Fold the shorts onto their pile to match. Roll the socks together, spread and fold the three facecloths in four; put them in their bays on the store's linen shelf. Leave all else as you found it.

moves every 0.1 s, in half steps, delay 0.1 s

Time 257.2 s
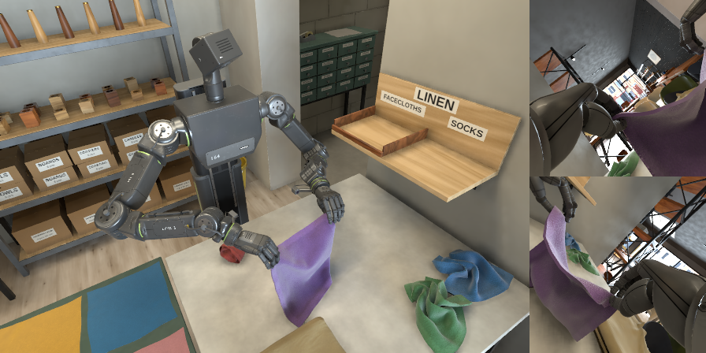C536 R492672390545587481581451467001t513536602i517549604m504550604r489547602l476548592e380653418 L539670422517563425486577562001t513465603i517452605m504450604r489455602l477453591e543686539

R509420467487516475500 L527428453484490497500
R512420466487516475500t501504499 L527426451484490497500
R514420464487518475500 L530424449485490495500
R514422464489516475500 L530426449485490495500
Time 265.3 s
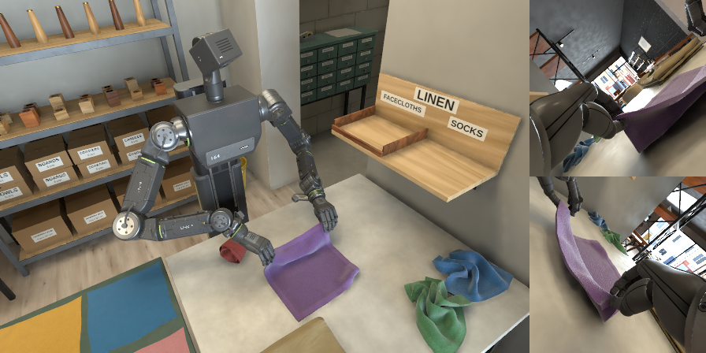C536 R486710422525596488587472460001t513535602i517549605m503549604r489545602l477547592e379674433 L538710451514575435484566573001t513465603i517452605m504451604r489455602l477453591e527684572

R468550561507492516500 L468548561508512502500
R469548559507492516500 L468546561508512502500
R474542552507494514500 L472538551506510501500
R479532540506496511500 L479528540504508501500
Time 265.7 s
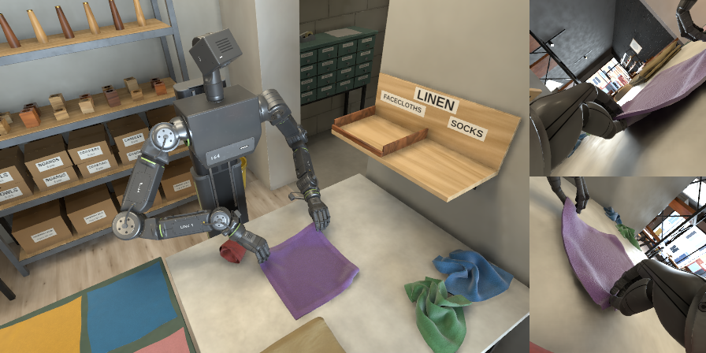C536 R481717431518598492591481463001t513535603i517549605m503549604r489545602l477547592e377675436 L534717460509577437488563577001t513465603i517452605m504451604r489455602l477453591e524682578

R486518526 L487516524
R493508513 L493508513
hold
hold
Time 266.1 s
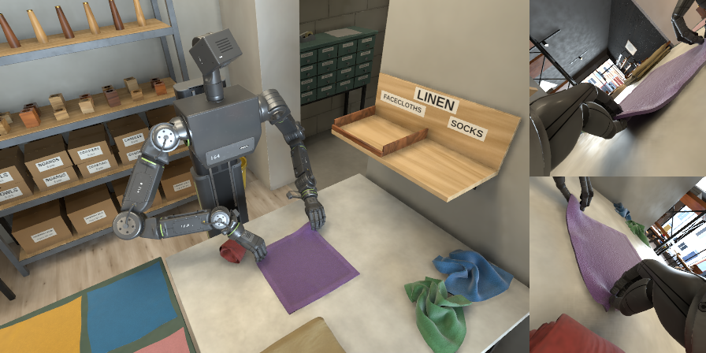C536 R479722436513599495592486464001t513535603i517549605m503549604r489545602l477547592e377677437 L531721465507578438491562578001t513465603i517452605m504451604r489455602l477453591e522680581

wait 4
L498498502
hold
hold
hold
R500500502500500502500m500499500
Rt501502499i500497499m500500501r500502500l499502500 L499500504500502498500t500497499i500503499r500498500l500498501
R500500502501500504500t500496501i500501500m500502501r500505500l499505500 Lt500504501i500499500m500498501r500494500l500495501
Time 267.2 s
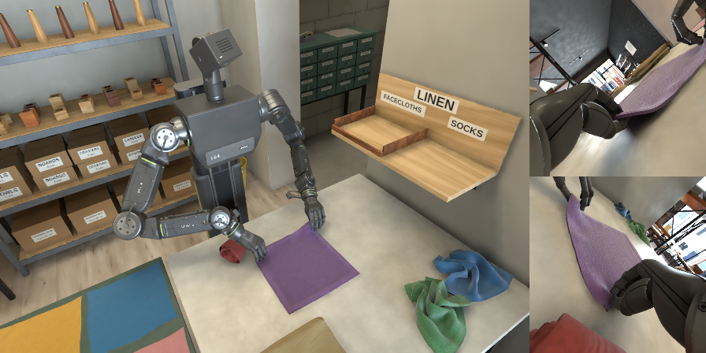C536 R479722436513599495592486464001t513535603i517549605m503549604r489545602l477547592e377677437 L531721465507579439491562578001t513465603i517452605m504451604r489455602l477453591e522680581

R498502502t500486502i500509501m500509501r500509500l498512500 L499500504t499511501i500493500m500494501r500490500l500492500
Rt500491502i500504501m500504501r500506500l500506500 L499500504t499509501i500496500m500497501r500494500l500495500
R498500502502500502500t500489501i500507500m500507500r500509500l500508500 Lt500510501i500492501m500494501r500492500l501493500
R500500502t500492500i500506500m500506500r500508500l501507500 L497498503l500494500
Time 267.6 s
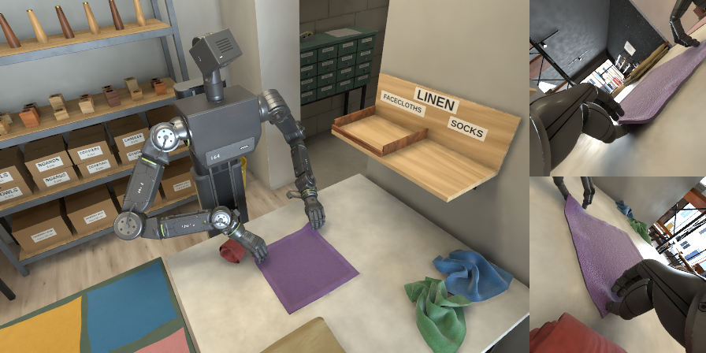C536 R478722436511599496592488464018t513524605i517555606m503555605r489554602l476557592e377677437 L531721465507579439492562578017t512475604i517446605m504446605r489446602l477445592e523680581

Rr500507500 Li500497500
Li500499500
hold
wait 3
R498494502t500497500i500503500m500503500r500503500l500503500 L499498524502500500500t500501500i500499500m500498500r500499500l500498500
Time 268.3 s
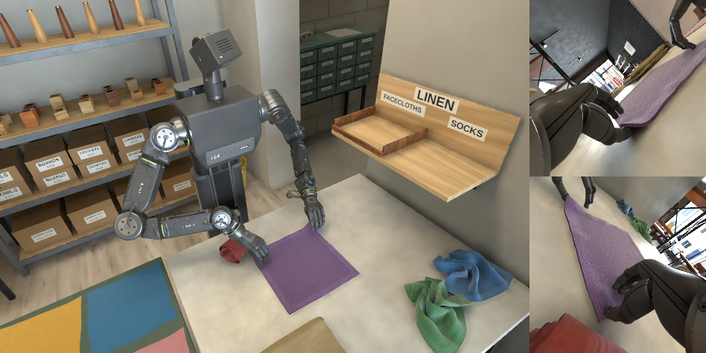C536 R479722436510599496593489464029t513518604i517560605m503560605r489561602l477563592e378677437 L531721465507579439492562578024t513479605i517442605m504443606r489442602l477441592e522679582

R496488501r500502500l500502500 L498494545504500501500t500502500i500498500r500498500
R496480501500502502500t500493500i500507500m500507500r500506500l500506500 L500488557508498502500t500504500i500497500m500497500r500497500l500497500
R496470501500506502500t500495500m500505500 L499480551512496503500t500502500i500499500r500498500
R501458494502516502500 L502466529518490504500t500504500i500496500m500496500r500496500l500496500
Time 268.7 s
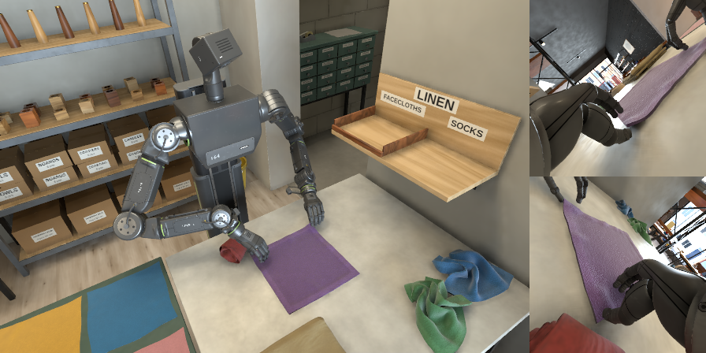C536 R478720436509599496592490463041t513512604i517566606m503567605r489566602l477568592e378676436 L531719473507581442491559580029t513482605i517440605m504440606r489439602l477438592e522674587

R506448489502526502500 L503452505525484506500t500502500i500498500m500498500r500498500l500498500e572460497
R513442480503534503500 L504440482529482506500t500505500i500495500m500495500r500495500l500495500
R516440473501538504500e546508487 L504436472533480507500t500502500i500499500m500499500r500499500l500499500
R519450467501538504500e550508486 L505446466533480507500t500505500i500495500m500496500r500495500l500495500
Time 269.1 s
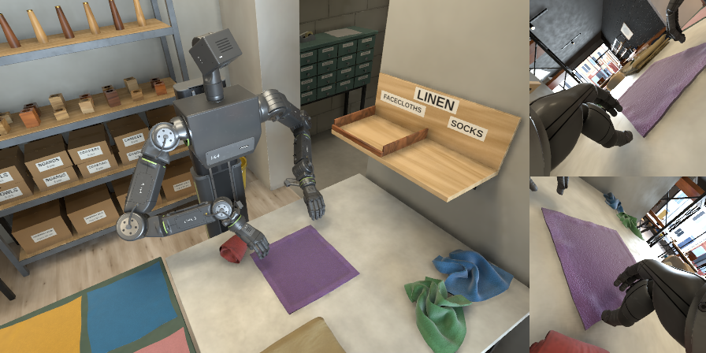C536 R480711434507600496585492448043t513511604i517568606m503567605r489568602l477569592e382677435 L532711472508589455481546587037t513485605i518436605m504435606r489435602l477433592e535669585

R521462468501538504500e554502479 L506460462533480507500
R523478468503536503500e556460441 L510476455531480507500i500497500
R523490468505536503500e561408401 L514488448529480508500m500499499
R521498460505538505500e568372386 L518496434528480510500
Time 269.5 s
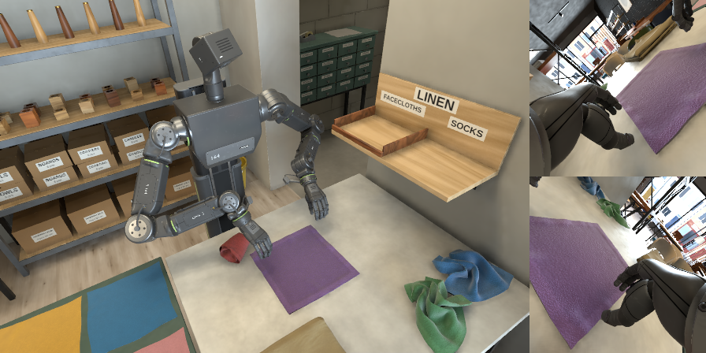C536 R484707429505600497573494432043t513511604i517568606m503567605r489568602l477569592e391673428 L533707466509596472469529590043t512489605i518433605m504433606r489432602l477430592e544673572

R520502455505538505500e571370401 L523502425528480510500
R521506451505538505500e573388428 L527504414526480510500
R521508451505538505500e568414451 L528506408526480510500
R520508457503532503500e558440470 L524506417521484509500
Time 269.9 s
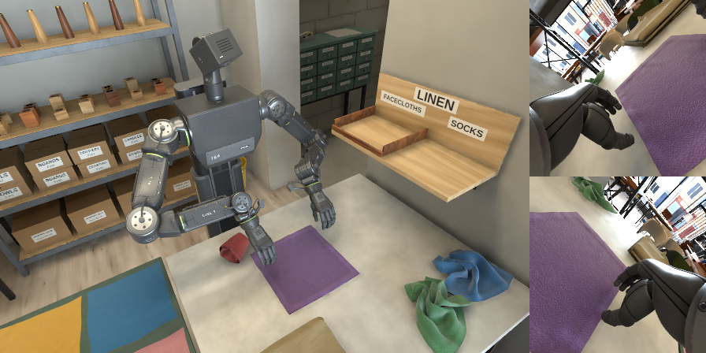C536 R487708422501600498560498420043t513511604i517568606m503567605r489568602l477569592e400658416 L537708455506599486459515590044t513489605i518433605m504433605r489432602l477430592e545680557

R516506467503526503500e543462483 L519504432517488508500
R511502480 L509502459
L504500480
hold
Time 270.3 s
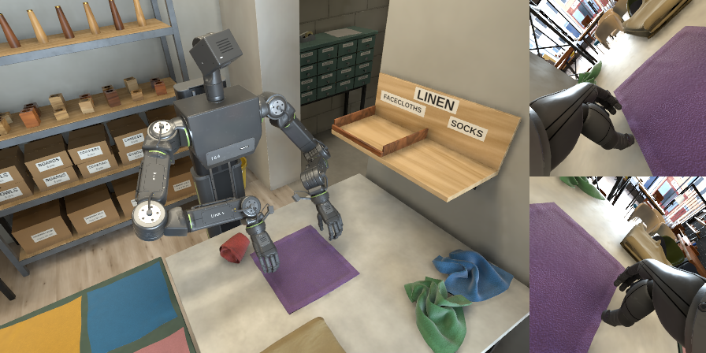C536 R489709417500600500548500412043t513511604i517568606m503567605r489568602l477569592e408650412 L540709445502600496453505588044t513489605i518433605m504433605r489432602l477430592e544685539

hold
hold
R501510494e504496499 L502508492502500500500
R505520489e507494497 L503518484504500501500
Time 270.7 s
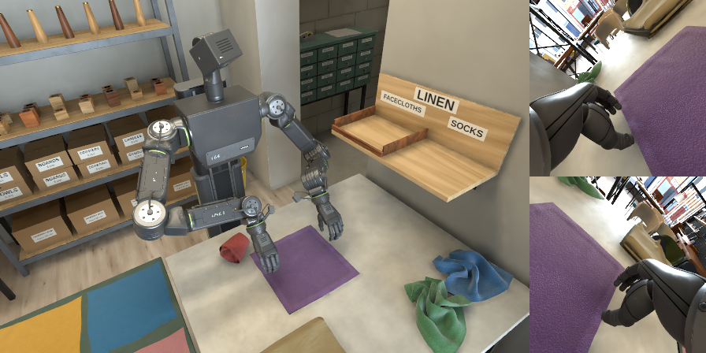C536 R490709417500600500548500412043t513511604i517568606m503567605r489568602l477569592e408650412 L540709444502600496453505588044t513489605i518433605m504433605r489432602l477430592e544685539

R506534481498498500500e511494498 L505532479506498501500
R506544481498496500500e512500501 L505542477505498503500
R505550485e509510504 L504548482505500503500
R502552492e508518508 L500550490
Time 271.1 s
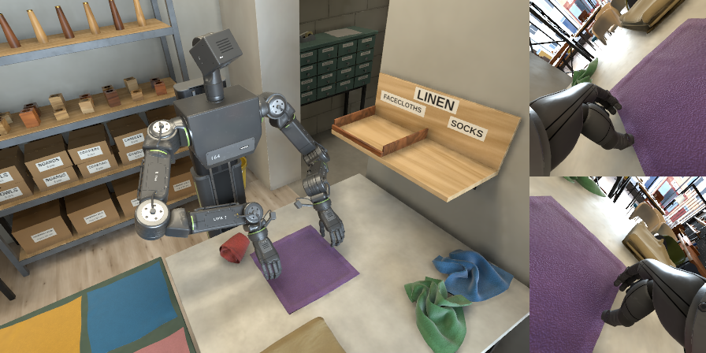C536 R491714414500600500549500413043t513511604i517568606m503567605r489568602l477569592e409649412 L541714441501600499452501588044t513489605i518433605m504433605r489432602l477430592e543686536

R501544496 L499546496
R500536500 L498536500
L498522500
R498510502
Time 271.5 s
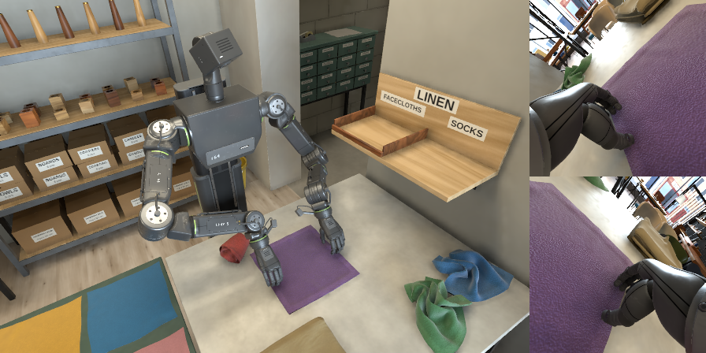C536 R491721413500600499549500413043t513511604i517568606m503567605r489568602l477569592e411652413 L541721440500600500452500588044t513489605i518433605m504433605r489432602l477430592e541687535

hold
hold
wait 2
R500502502 L500500502
R500504502 L500502502
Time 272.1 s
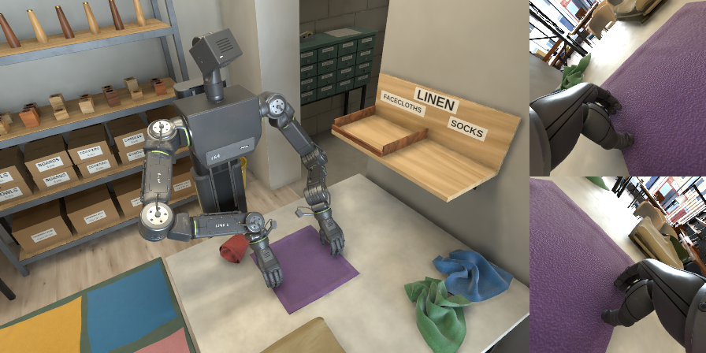C536 R491722413500600499549500413043t513511604i517568606m503567605r489568602l477569592e411653413 L541722440500600500452500588044t513489605i518433605m504433605r489432602l477430592e541687535

R500506502 L500504502
R498506502 L500504502
R498506502 L498504502
L498504502
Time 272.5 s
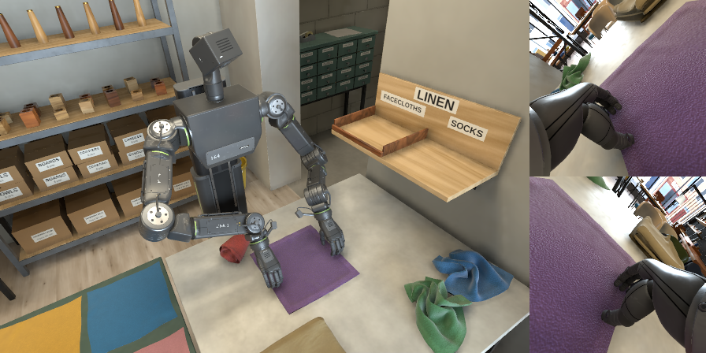C536 R491723413500600499549499413043t513512604i517568605m503568605r489568602l477569592e411653414 L541723440500600500452500588044t513489605i518432605m504433605r489432602l477430592e540687536

hold
L500504502m500499501
Rt500499501
hold
R500506500
Rt500498500i501499500
Lt500501500
hold
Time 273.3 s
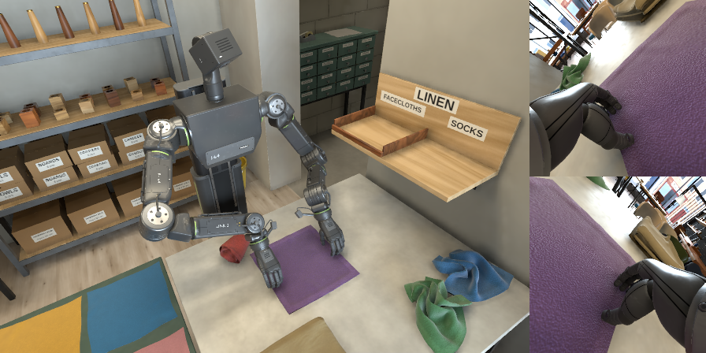C536 R491723413500600499549499413043t512511605i518567605m503567605r489568602l477569592e411653414 L541723440500600500452501588044t513489605i518432605m504433605r489432602l477430592e540688536

hold
R498504502t500501500i500498500m500498501r500498500l500498500 Lt500498500i500503500m499502500r500502500l500502500
Rt500504500i500497500m500499500r500494500l500494500 Lt500495500m500501500r500506500l500506500
Rt501510499i500495500m500498500 Lt501490499i500505500m500503500
Rt501515498i500492499m500496499r500495500l500496500 L500504502t501485498i500507499m500504499r500505500l500505500
Rt501514498i500492499m500495500r500497500l500497500 Lt501487498i500508499m500505500r500504500l500503500
